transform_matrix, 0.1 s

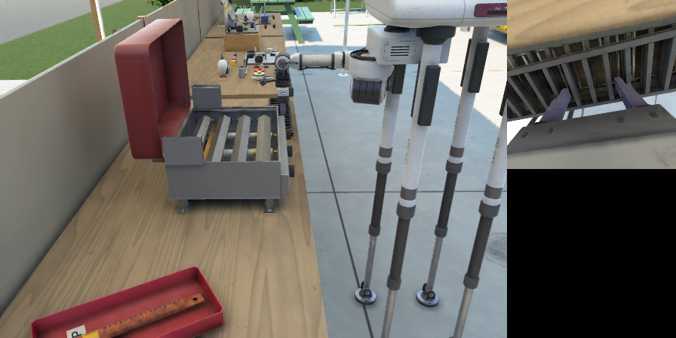R 507 -415 31, 0 -1 -100, 0 -100 1, 83. Base. Camera 553 1380 674, 4 -89 -45, -100 -3 -3
matrix: 1.000 0.004 0.002 0.507 0.004 -1.000 -0.005 -0.415 0.002 0.005 -1.000 0.031; gripper: 0.083
base: 0.000 0.000 0.000

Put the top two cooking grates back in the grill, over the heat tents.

matrix: 1.000 0.004 0.003 0.507 0.004 -1.000 -0.006 -0.415 0.003 0.006 -1.000 0.031; gripper: 0.043
